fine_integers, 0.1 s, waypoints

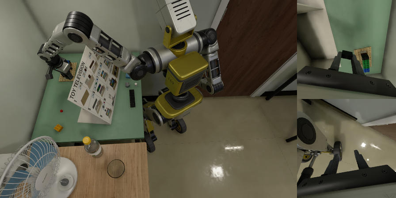R 85 -271 453, 0 0 -100, 18 -98 0, 48. L 315 517 899, 9 -13 -99, 81 58 0, 30. Base. Camera -423 468 1677, 42 -30 -86, -52 -85 4
8506,-27127,45273,-31274,-2860,48,4760,31490,51749,89932,13727,26643,-1076,3045,0,0,0

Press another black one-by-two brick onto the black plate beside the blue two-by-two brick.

8512,-27130,45311,-31281,-2857,-55,4760,43838,48928,90723,9979,28100,-752,0,1,-2,1
